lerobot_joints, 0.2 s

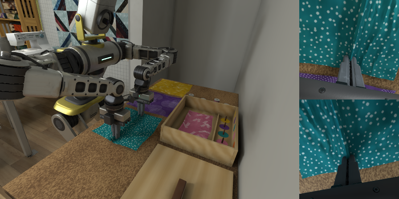R joints 113 58 -125 138 -94 71 -9, 294 -205 816, 0 0 -100, 100 -7 0, 2. L joints 89 14 -97 115 86 -84 7, 308 -8 817, 0 0 -100, -100 7 0, 2. Torso joints 311. Base. Camera 610 -636 1241, -34 83 -44, 91 40 5
{"right_j1.pos": 112.9, "right_j2.pos": 57.8, "right_j3.pos": -125.3, "right_j4.pos": 138.0, "right_j5.pos": -93.5, "right_j6.pos": 70.6, "right_j7.pos": -9.1, "right_grip.pos": 2, "left_j1.pos": 89.4, "left_j2.pos": 14.2, "left_j3.pos": -97.1, "left_j4.pos": 115.0, "left_j5.pos": 86.5, "left_j6.pos": -83.9, "left_j7.pos": 6.9, "left_grip.pos": 2, "t1.pos": 311.4, "forward.pos": 0.0, "left.pos": 0.0, "turn_left.pos": 0.0}

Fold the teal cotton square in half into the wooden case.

{"right_j1.pos": 114.8, "right_j2.pos": 58.4, "right_j3.pos": -123.8, "right_j4.pos": 138.3, "right_j5.pos": -90.7, "right_j6.pos": 72.3, "right_j7.pos": -10.0, "right_grip.pos": 0, "left_j1.pos": 90.7, "left_j2.pos": 14.2, "left_j3.pos": -95.6, "left_j4.pos": 115.2, "left_j5.pos": 88.4, "left_j6.pos": -85.2, "left_j7.pos": 6.8, "left_grip.pos": 0, "t1.pos": 311.6, "forward.pos": -0.1, "left.pos": 0.0, "turn_left.pos": 0.0}
